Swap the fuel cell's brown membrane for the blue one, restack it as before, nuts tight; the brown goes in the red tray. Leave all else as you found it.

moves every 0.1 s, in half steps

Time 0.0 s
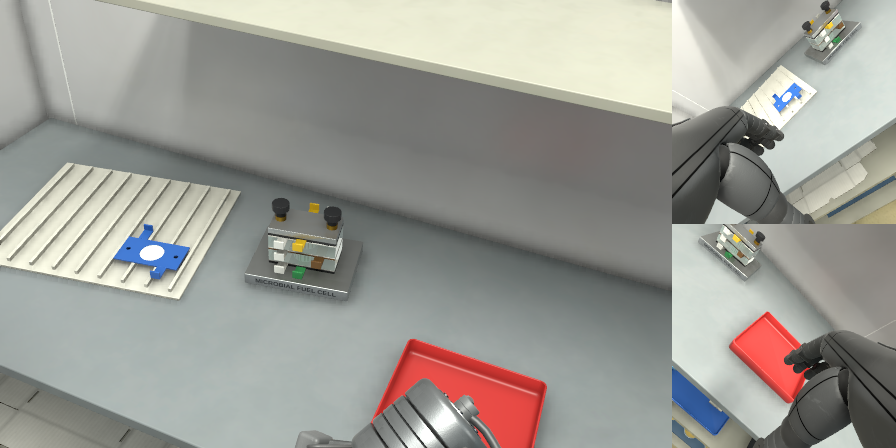C539 R522643338500600500532500595081t513490603i518589604m503590605r489590602l476588586e549604248 L401634372500600500469500405081t513510603i518411604m503410605r489410602l476412586e324594319

R499498498 L499498498
hold
Ri501500500r500491501l500498501
Rm501500500r500464495l502480506
Ri502500500m502500500r502446473l505455497
Rr502455456l506448474
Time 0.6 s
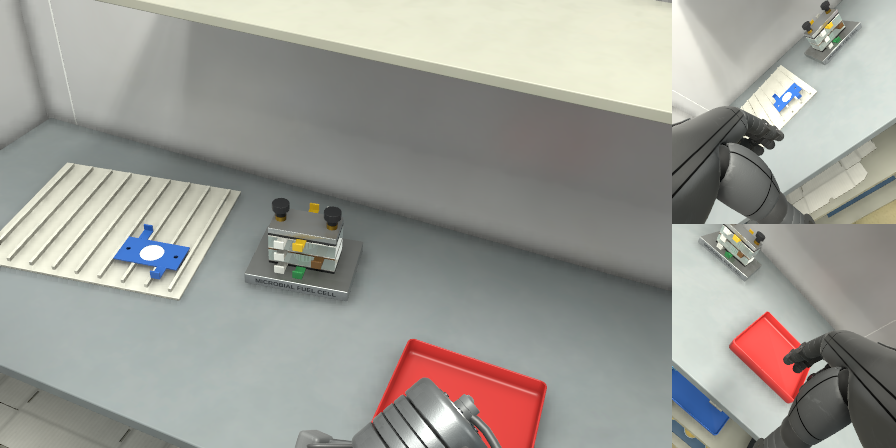C539 R522643338500600500532500595081t513490603i519589604m504590605r489556597l478568591e549604248 L401634372500600500469500405081t513510603i518411604m503410605r489410602l476412586e324594319

Rl504465460
hold
Rl500499486
Rr500500498l501500498
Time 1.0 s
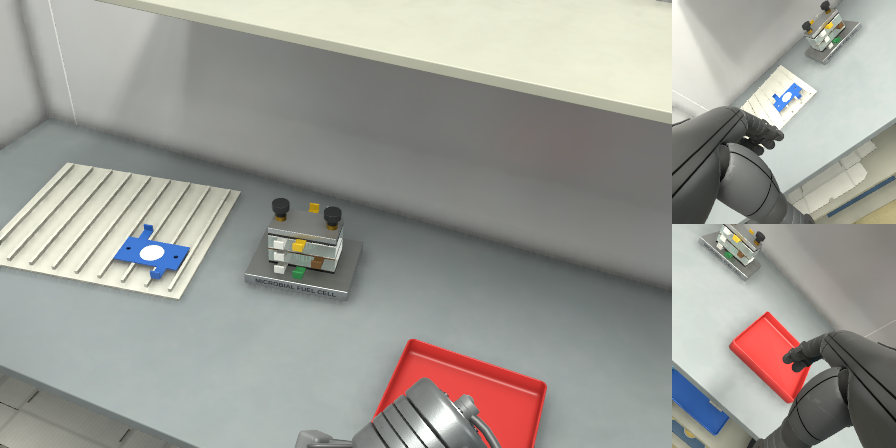C539 R522643338500600500532500595081t513489603i520589604m505590605r491533559l482532552e549604248 L401634372500600500468500405081t513510603i518411604m503410605r489410602l476412586e324594319

Rr500501497l501500498
Rr500501497l500501498 Li501500500r500509501l500502501
Lm501500500r500536496l502520506
Li502500500m502500500r502554473l505545497
Rr500500499 Lr502546457l506552474
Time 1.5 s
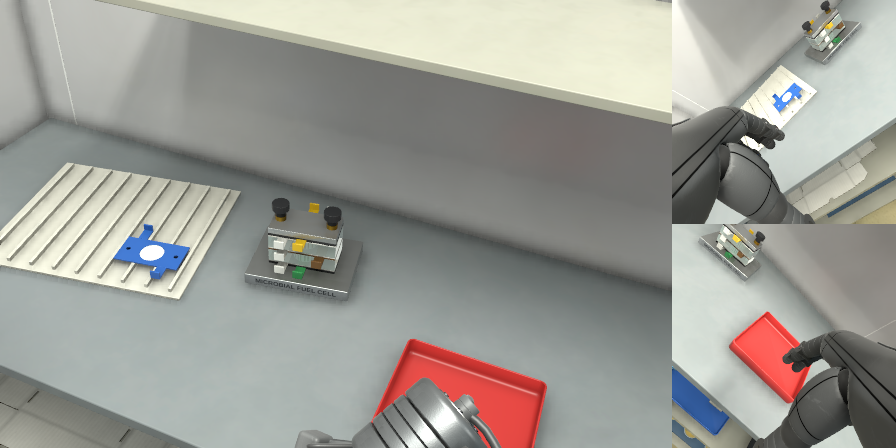C539 R522643338500600500532500595081t513489603i520589604m505590605r491534556l482533551e549604248 L401634372500600500468500405081t513510603i519411604m504410605r489444598l478432591e324594319

Lr502522461l504535460
Lr501504479
Ll500501486
Lr500500498l501500498
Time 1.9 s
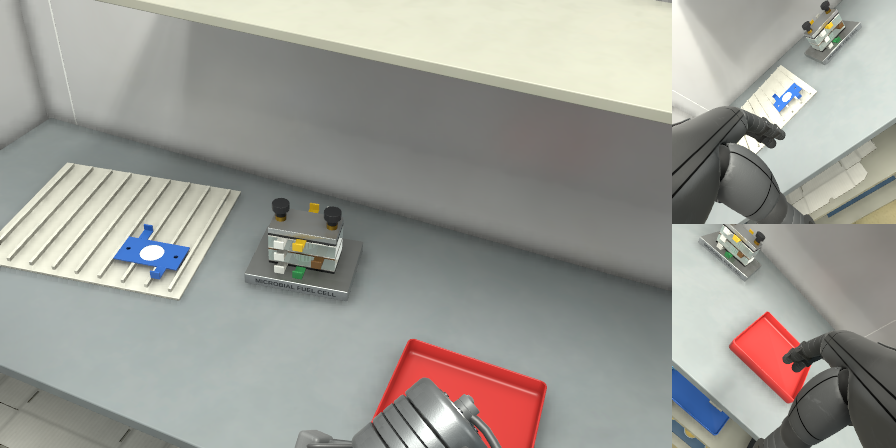C539 R522643338500600500532500595081t513489603i520589604m505590605r491534556l482533550e549604248 L401634372500600500469500405081t513511603i520411604m505410605r492467559l482468552e324594319

Lr500500496l500500498 B502500500
Lr500499497 B509502499
Lr500500498 B518503498
Lr500500499 B527505496
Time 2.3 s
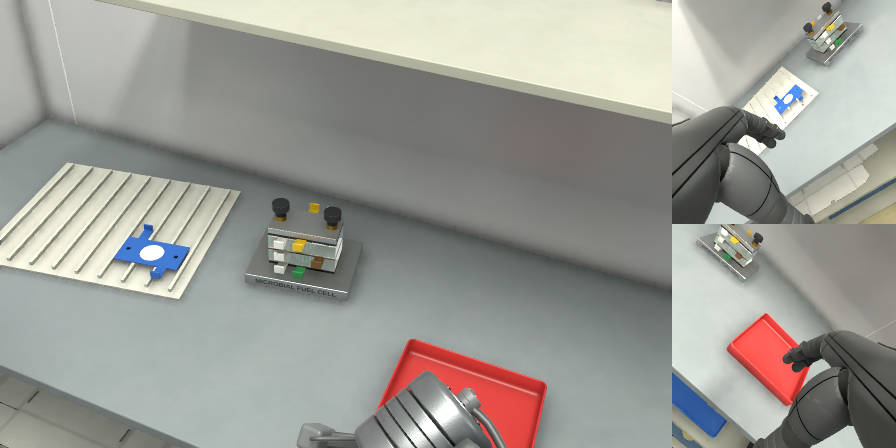C539 R523642341500600500532500595081t513489603i520589604m505590605r491534556l482533550e550604252 L402634375500600500468500405081t513511603i520411604m505410605r492466556l482468551e325594323

B535506495
B543508494
B548509494
B553510494
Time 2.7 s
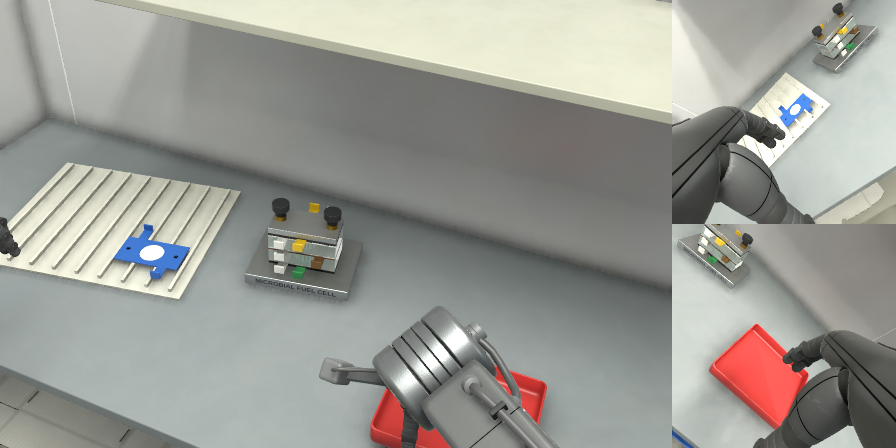C539 R527643358500600500534500594081t513489603i520589604m505590605r491534556l482533550e552604268 L407634394500600500467500406081t513511603i520411604m505410605r492466555l482468550e329594343

B556510493
B559510492
B559510492
B558510493
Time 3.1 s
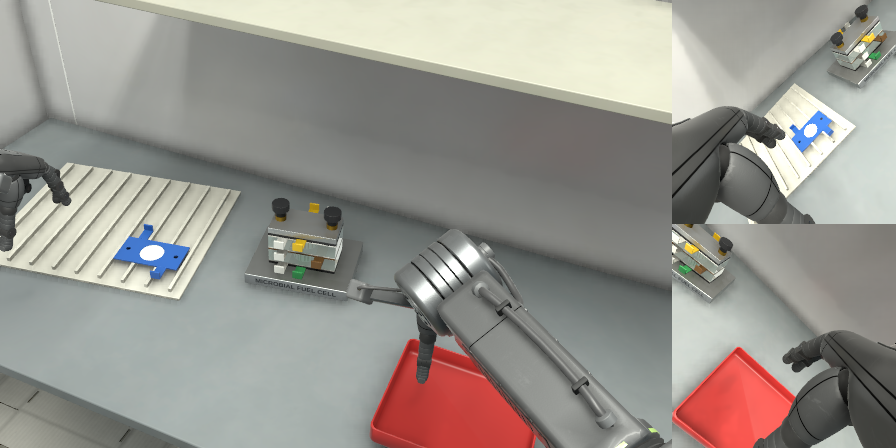C539 R534643381500600500536500593081t513489603i520589604m505590605r491534556l482533550e557604290 L414634419500600500465500407081t513511603i520411604m505410605r492466555l482468550e335594370

B556510493
B552509493
B547508494
B541508495
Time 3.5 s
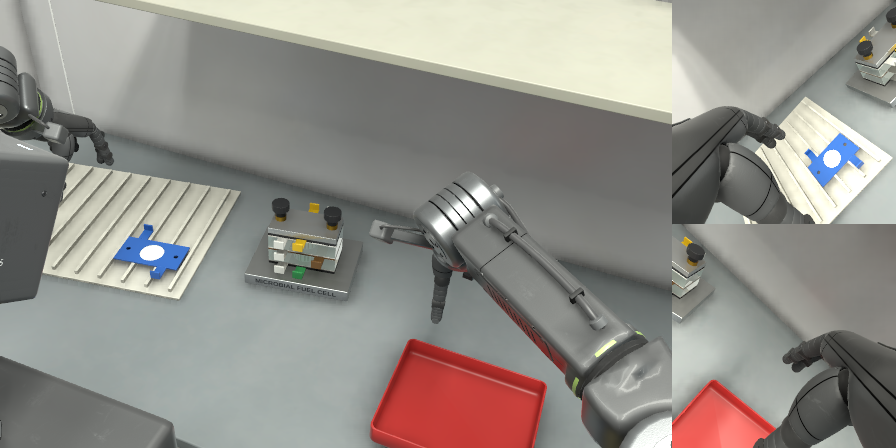C539 R540643402500600500538500593081t513489603i520589604m505590605r491534556l482533550e562604310 L421634443500600500463500407081t513511603i520411604m505410605r492466555l482468550e341594394

B534507496
B526505497
B518503498
B509501499
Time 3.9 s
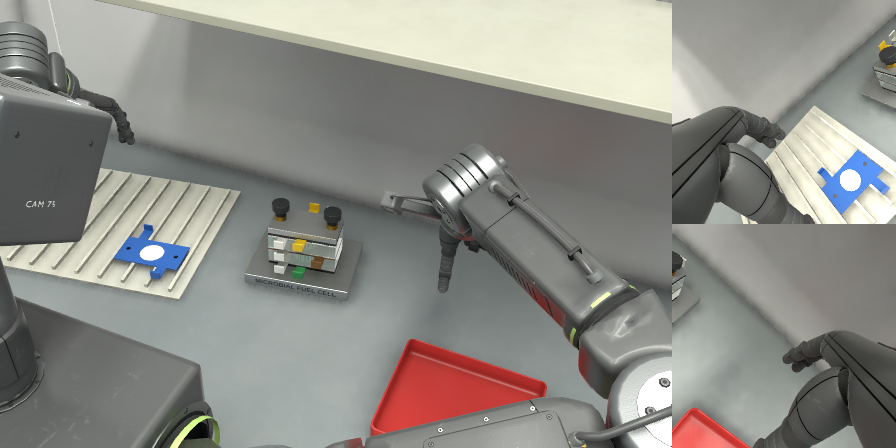C539 R543643413500600500539500592081t513489603i520589604m505590605r491534556l482533550e564604320 L425634455500600500462500408081t513511603i520411604m505410605r492466555l482468550e344594407

hold
hold
hold
hold
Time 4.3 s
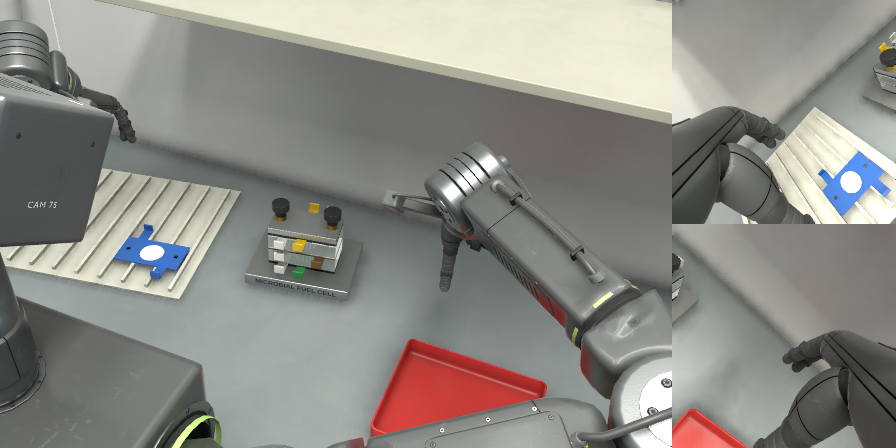C539 R544642412500600500539500592081t513489603i520589604m505590605r491534556l482533550e564604321 L425634454500600500462500408081t513511603i520411604m505410605r492466555l482468550e344594408

hold
hold
hold
R488500511500494500500t500501500i500497501m500499500 L518504499500504500500t500499500i500503501m500501500
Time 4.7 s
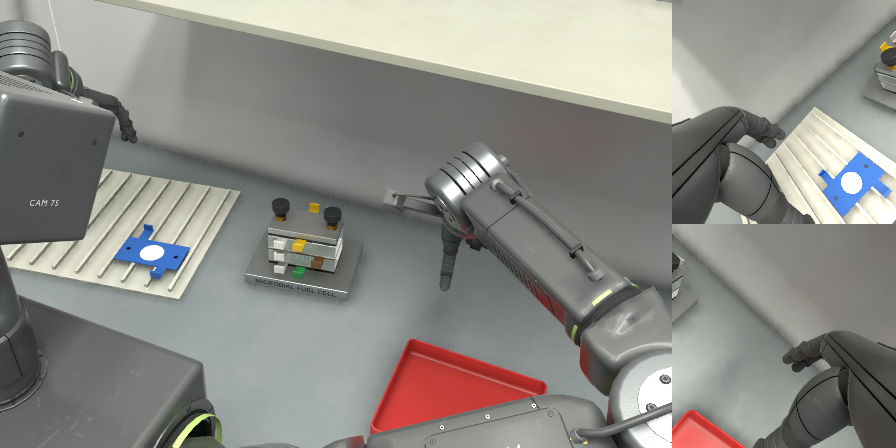C539 R544643413500600500539500592081t513489603i520589604m505590605r491534556l482533550e564604321 L425634455500600500462500408081t513511603i520411604m505410605r492466555l482468550e344594408

R473504529500486500500t500506501i500491501m500493500 L540512505500508500500t500494501i500509501m500507500
R451512558500472500500t500511501i500486501m500488500 L573524511500514500500t500489501i500514501m500512500
R434516582500462500500t500515501i500488500m500488500 L600532517500520500500t500485501i500512500m500512500
R420518597500454500500t500513500i500490500m500488500e473482601 L618538517500522500500t500487500i500510500m500512500e599476551
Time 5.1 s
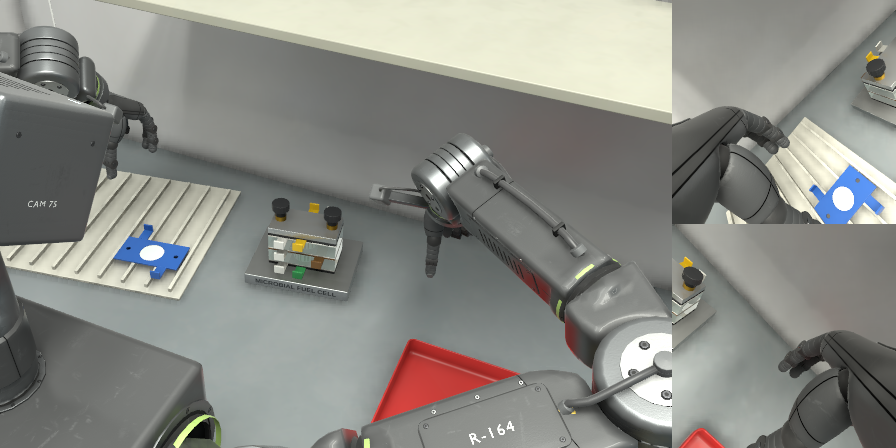C539 R537644421500600499526501596065t513500605i520576606m505579605r491534556l482533550e563602330 L435637457499600500455499410065t513500605i520424605m505421605r492466555l482468550e352591413

R412520604500450500500t500512500i500489500m500488500e464486611 L626540518501524497500t500488500i500511500m500512500e609482553
R408520608503448501500t500506500i500495500m500488500e459496614 L630540517501526497500t500494500i500505500m500512500e614492550
R408520608503448501500t500507500i500496500m500495500e453506615 L630540517501526497500t500493500i500504500m500505500e615504547
R409520606503450501500t500501500m500499500 L629540516501526497500t500499500m500500499e617514543
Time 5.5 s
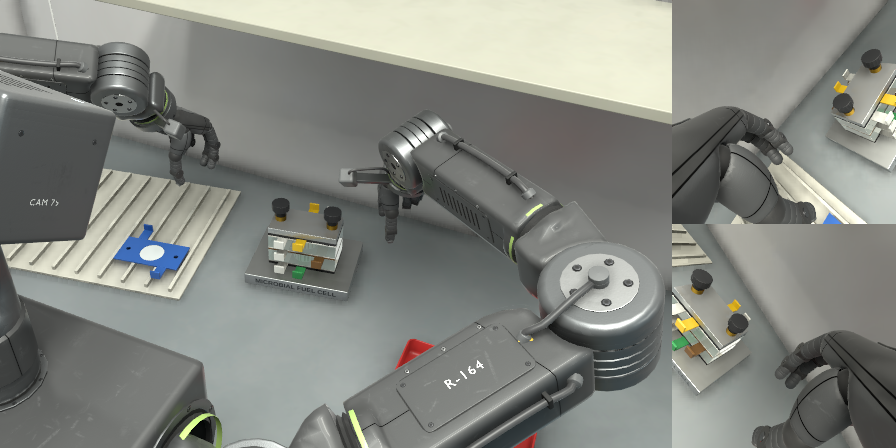C539 R523648439500600499497501600044t513510605i520568606m505566605r491534556l482533550e556600348 L457644460499600499443499418044t513490605i520432605m505434605r492466555l482468550e371588421

R415518600503452501500t500505500i500497500m500499500r500500499l500500499 L623538517501524497500t500495500i500503500m500501500r500500499l500500499e612522537
R430514582503462501500t500501500m500498500r500499500 L602530513501520497500t500499500m500502500r500499500e592522528
R448508558503472501500t500502500r500499500 L575522510502514499500t500498500m500501500r500499500
R470504531503484501500t500507499i500496499m500496499r500500499l501500499 L543512503t500493499i500504499m500504499r500500499
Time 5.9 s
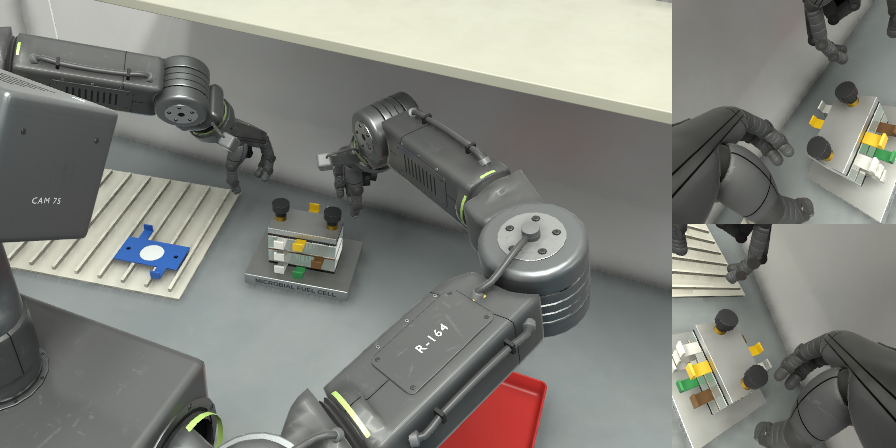C539 R511651454500600499474501597039t513513605i520565606m505565605r491533556l482533550e548603364 L475650463499600499433499425039t513487605i520435606m505434605r492466555l482468550e387591426

Rt500501500i500499500m500499500r500501500l501500500 L518504499502504499500t500499500i500501500m500501500r500501500l501500500
hold
R497498499i500502500r500500501l500500501 Li500498500r500500501
Rt500498500i500501500m500501500 Li500499500
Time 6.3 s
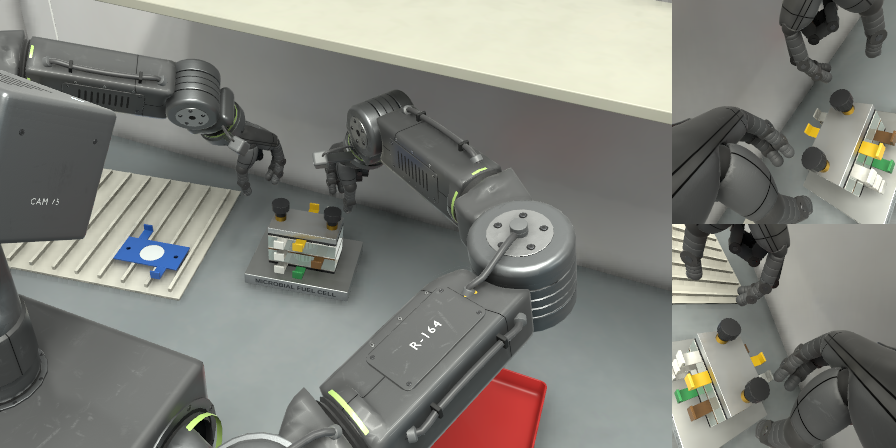C539 R509651456500600500471500596037t513515604i520564605m505564605r492534556l482533550e546604365 L477651463499600500432499427037t513485604i520436605m505436605r492466555l482468550e390592427

Lt500501500
hold
hold
R500496496
L498498497
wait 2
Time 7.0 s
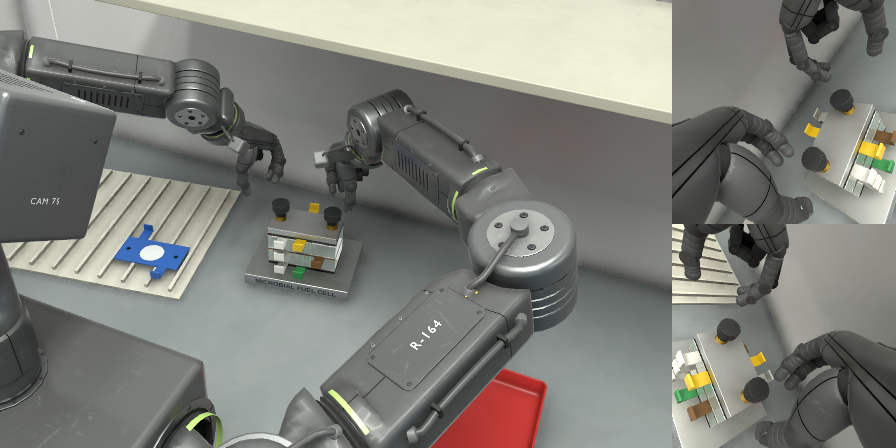C539 R509651456500600500471500596038t513514604i520565605m505565605r492534556l482533550e547604365 L477651463500600500432499427038t513486604i520435605m505436605r492466556l482468550e389592427

L499498498
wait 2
R497500499500510500500t500502500i500499500m500499500 L502500499502512499500t500498500i500501500m500501500
R497504502500524500500t500507499i500497499m500497499r500500499l500500499 L504502500502526499500t500493499i500503499m500503499r500500499
R494508506500544500500t500502500i500499500m500499500l501500500 L508506502500546500500t500498500i500501500m500501500r499500500
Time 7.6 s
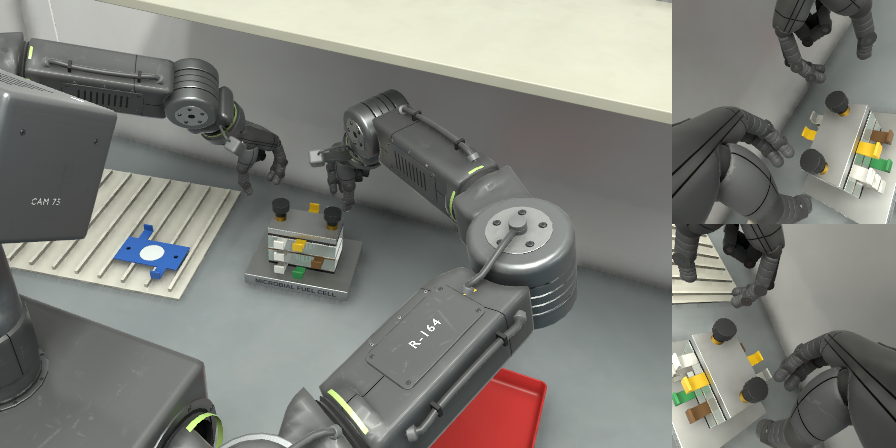C539 R509651456500600500479500598033t513517604i520563605m505563605r492534555l482533550e546603366 L478651463500600500426500433033t513483604i520437605m505437605r492466555l482468550e389593427

R492510507500558500500t500505500i500497500m500497500l500500499 L509510504500560500500t500495500i500503500m500502500r500500499
R492510509502570499500t500499501i500499501m500499501l500500501 L513512506499570498500t500502501i500501501m500500501r500500501
R490510510502574499500t500503500i500498500m500498500l500499500e452468530 L513512506499574498500i500501500
R493510511502576499500t500498500i500501500m500501500l500500501e447472535 L513512506501576497500t500502500
